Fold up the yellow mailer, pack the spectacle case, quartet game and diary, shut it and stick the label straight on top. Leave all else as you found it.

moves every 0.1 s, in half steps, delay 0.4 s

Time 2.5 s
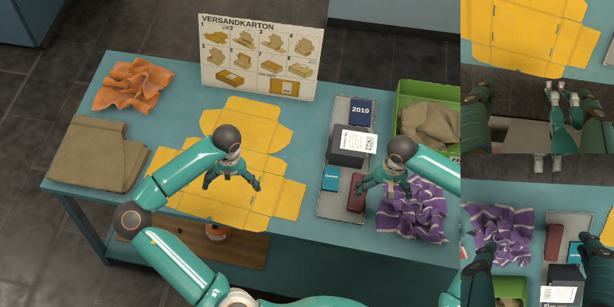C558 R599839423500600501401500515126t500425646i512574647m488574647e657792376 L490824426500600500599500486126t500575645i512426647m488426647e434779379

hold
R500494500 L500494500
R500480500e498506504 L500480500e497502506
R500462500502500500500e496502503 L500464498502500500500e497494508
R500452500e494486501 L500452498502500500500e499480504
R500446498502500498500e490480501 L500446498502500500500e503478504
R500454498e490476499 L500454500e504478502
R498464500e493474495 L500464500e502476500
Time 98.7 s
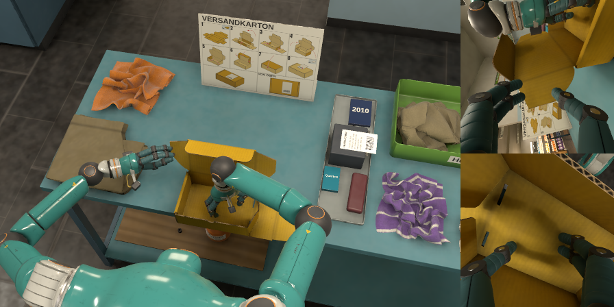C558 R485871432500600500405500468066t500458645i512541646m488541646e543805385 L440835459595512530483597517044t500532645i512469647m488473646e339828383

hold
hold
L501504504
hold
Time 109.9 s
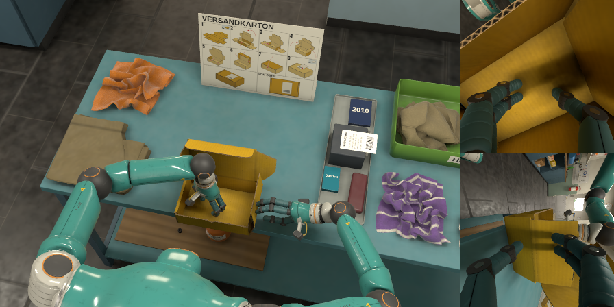C558 R513853418409536520465407508047t500468645i512530646m488535647e579817333 L471871436499600500430500571046t500532645i512468647m488469647e398807421

R499502502m500497500
R502504501500500500500m500497500
Rm500496499
Lm500487502
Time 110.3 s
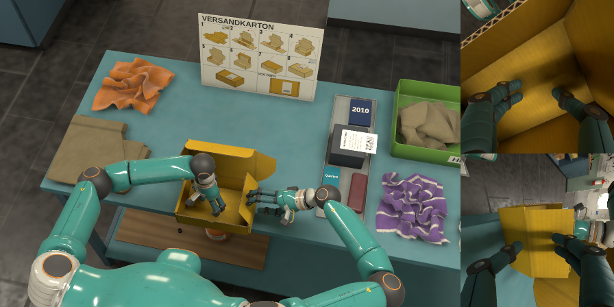C558 R508851422418554520447416513047t500468645i512530646m488535647e580808341 L471871436500600500430500571046t500532645i512468647m488469647e398807421

Rm500497499
Rm500498500 Li500494502
Rm500499500
Lm500486502
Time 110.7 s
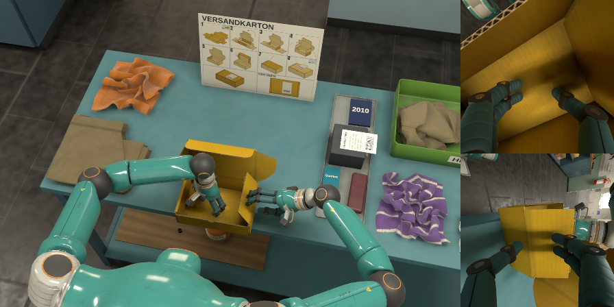C558 R508851422418554520447416513046t500468645i512530646m488532647e581808341 L471871436500600500430500571046t500532645i512469647m488469647e398807421

Ri500501500m500501500
Li500495502
R499504502500500498500
R489508507496498484500
R480510509493498471500
R476512510490498459500i500500501
R475516508489498453500
R479518507488500451500m500500501
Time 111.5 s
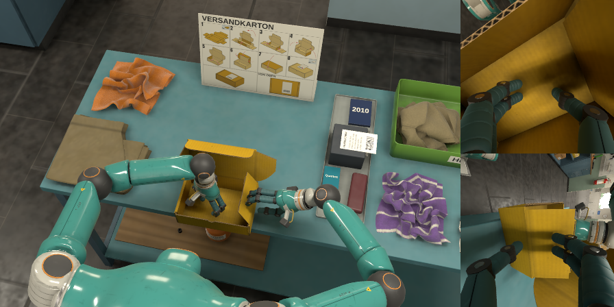C558 R508852422419555520447416513046t500468645i512531646m488531646e581807341 L471871436499600500430500571046t500532645i512468647m488469646e398807421

R487518505488500451500
R495524503488500451500
R499532502488500451500
R504534501489500455500
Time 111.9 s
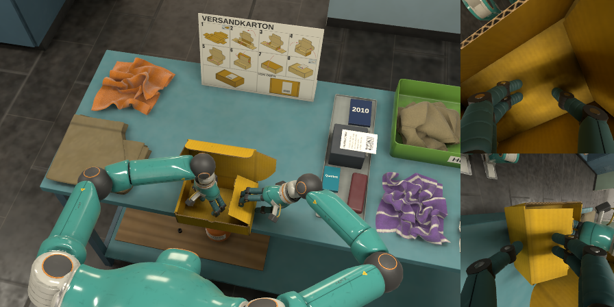C558 R504854424437576514426435516045t500468645i512531646m488531646e579799352 L471871436499600500430499571046t500532645i512469647m488469646e398807421

R506528501491500465500 Li500496502
R506520501495500479500m500499499
hold
Ri500499500
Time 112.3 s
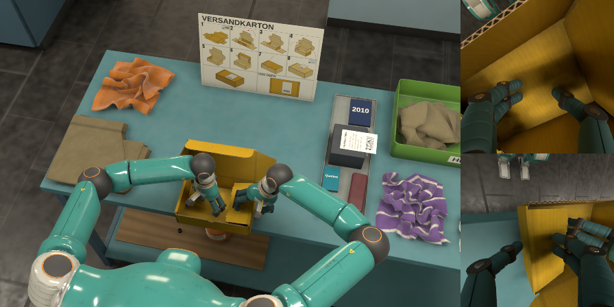C558 R503860424468595507408467521046t500468645i512532647m488532647e571792366 L471871436499600500430500571046t500532645i512469647m488469646e398807421

R502504500m500499500
Rt500504500m500500501 Lm500485502
R501510504497500495500t500505500
R500516508497500488500m500501500
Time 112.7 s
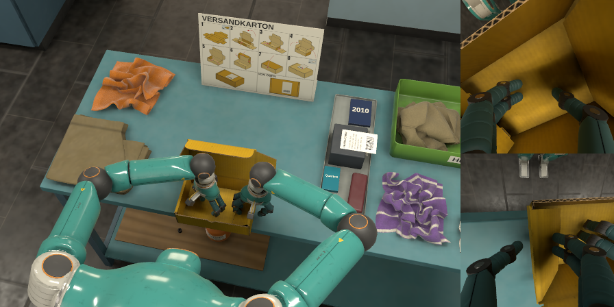C558 R504863424485599504404485522046t500468645i512532647m488531646e566791372 L471871436499600500430500571046t500532645i512468647m488469646e398807421

R498520511497502486500t500505500
R498520511496502484500t500505500
R501518506495500487500
R505516503495500489500t500505500 Li500497502
R504514501498500492500t500504500
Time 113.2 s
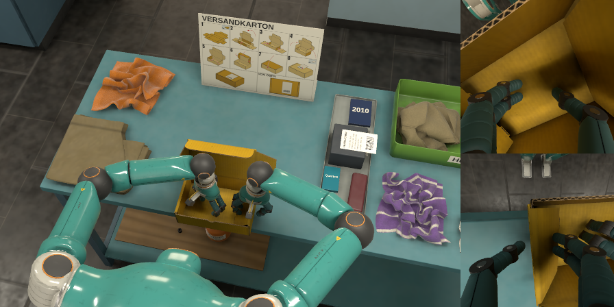C558 R503865425489599503403489522042t500472645i512532647m488532647e564791374 L471871436499600500430500571046t500532645i512468647m488469646e398807421

R502510501499500494500t500504500
R504506501t500504500
R504504501500500502500t500504500
R506504501502500510500t500504500
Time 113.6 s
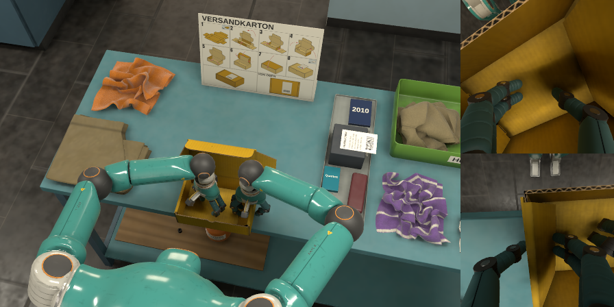C558 R504868426499600500403499523037t500478645i512532647m488533646e559792378 L471871436499600500430500571046t500532645i512468647m488469646e398807421

R508502500504500517500t500504500 Lm500485503
R508502500505500521500t500507497i500492498m500493499
R510500500506500523500t500515492i500483496m500485497
R510500500506500523500t500521488i500477493m500479495
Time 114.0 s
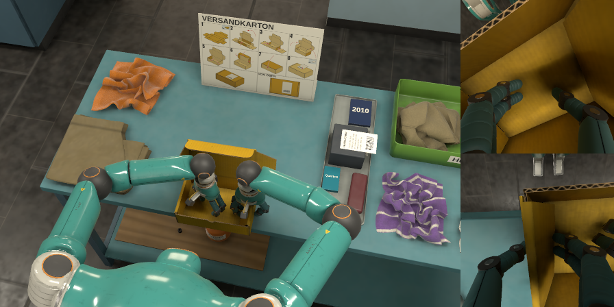C558 R504869426501600500403501523032t500483645i512532647m488533646e559792378 L471871436499600500430500571046t500532645i512468647m488469646e398807421

R508498500506500523500t500518490i500482495 Lm500485502
R509498502505500519500t500519491i500481495m500483496 Li500498502
R507496502503500514500m500483495
R503494503502500508500i500482494
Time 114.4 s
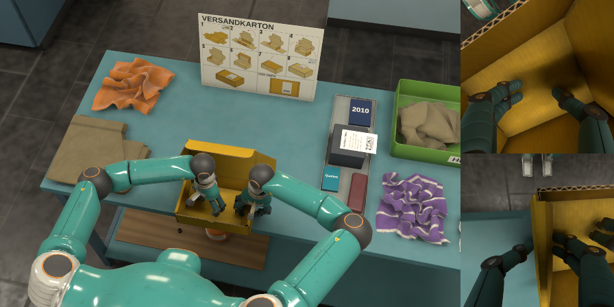C558 R505869425486599503404486523023t500489643i512528646m488529646e565794372 L471871436500600500430500571046t500532645i512469647m488469647e398807421

R500496502500500502500t500517491i500483494m500484495
R499496502498498492500t500518491i500484495
R495494503496498483500t500518491i500489497m500490497
R495496503495500479500 Li500498501
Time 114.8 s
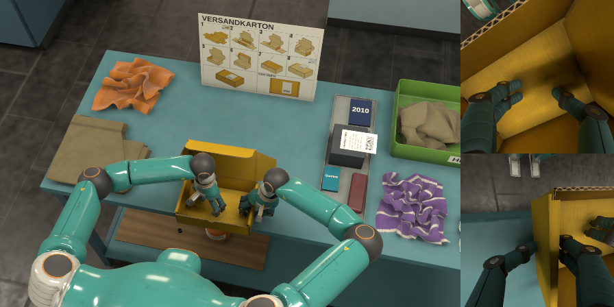C558 R507869425473596506406472522013t500493642i512523646m488523645e570796366 L471871436500600500430500571046t500532645i512468647m488469647e398807421

R495498503495500481500t500519490i500488496m500489497
R495498503497500488500t500520489i500487495
Rm500488496
hold
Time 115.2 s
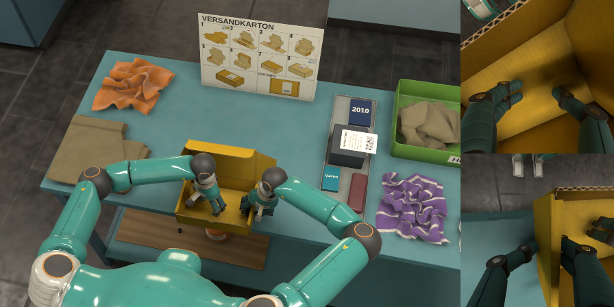C558 R507869425479598505405478522004t500495643i512517645m488517644e568795368 L471871435499600500430500571046t500532645i512469647m488469647e398807421

hold
R497504503498500492500
R497508503496500483500
R497512503495500479500 Lm500486502
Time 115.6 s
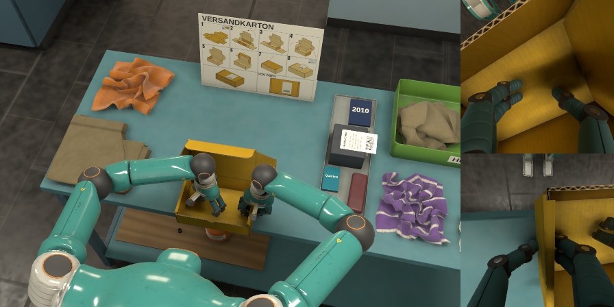C558 R507869425488599503403488523004t500496644i512516645m488517645e565794372 L471871435499600500430500571046t500532645i512469647m488469647e398807421

R496516501494500477500
R498518500493500481500
R500520500495500489500
R500520500497500495500
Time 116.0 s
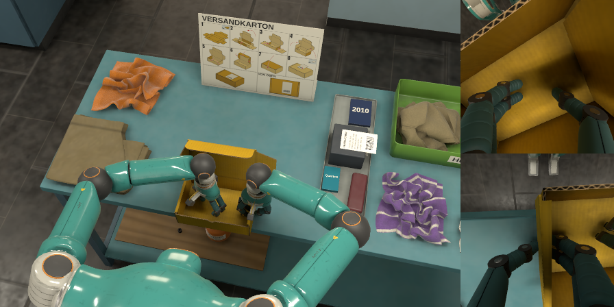C558 R507869425497600501403496523003t500496644i512516645m488516644e563793374 L471871435500600500430499571046t500532645i512469647m488469647e398807421

R500520500497500497500i500486496
Li500498501
hold
R502518500t500516491i500490497m500491497
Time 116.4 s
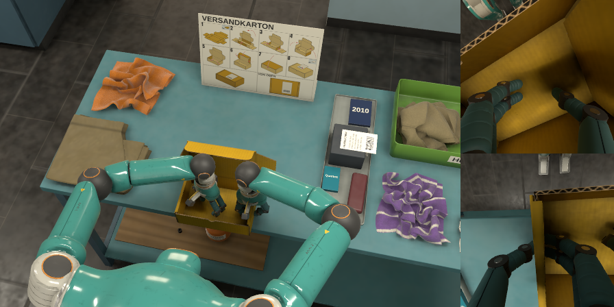C558 R507869425507600499403507523003t500496644i512516644m488516644e558792379 L471871435500600500429500571046t500532645i512469647m488469647e398807420

R500516500499500502500t500506497i500496499m500497499
R498512500499500504500t500499500i500501500m500501500
R499508502501500506500t500498500i500502500m500502500
R497504503502500508500t500498499i500504500m500504500
R496498501499500506500t500498499i500505500m500505500 Li500498502
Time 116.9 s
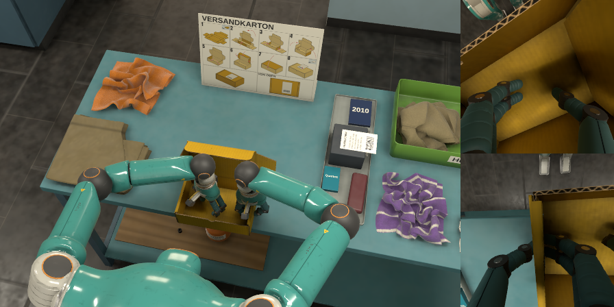C558 R506869425508600499403508523003t500495644i512516644m488516644e557792379 L471871435500600500429500571046t500532645i512469646m488469646e398807421

R496492501499500506500t500480500i500514502m500514502 Lt500501500
R499474502t500474500i500519502m500519503
R500454502500500502500t500475500i500514502m500514502
R500438500t500489500i500506501m500506501
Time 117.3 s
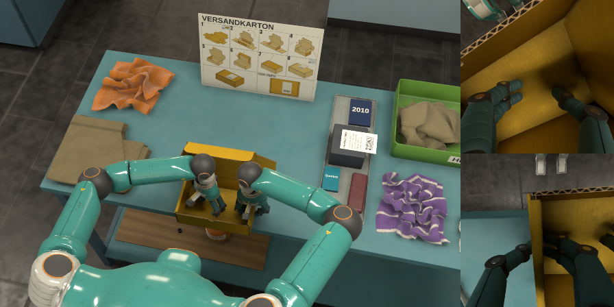C558 R506869425503600500403503523010t500491644i512518644m488518643e559793378 L471871435500600500429500571046t500532645i512469646m488469646e398807421

R506434501501496504500t500498500i500499500m500499500e517458492
R525446500509486520500t500502501i500498500
R547464497516476539500
R558476494518470549500 Li500499501
